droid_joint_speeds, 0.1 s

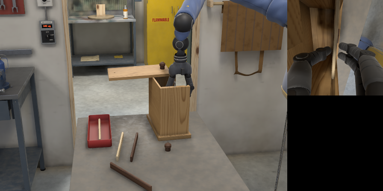R joints 115 39 -125 123 -65 6 -26, 630 -210 172, -1 -1 -100, -97 -26 1, 18, tips 0 -22 177, 15 19 178, -15 19 178. Torso joints 792. Base. Camera 668 1509 797, 8 -94 -34, -100 -8 -1

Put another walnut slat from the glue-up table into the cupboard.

[0.00, 0.00, 0.00, 0.00, 0.00, 0.00, 0.00, 0.85, 0.000, 0.000, 0.000, 0.000, 0.000, 0.000, 0.000, 0.000, 0.000, 0.000, 0.000, 0.000, 0.00]
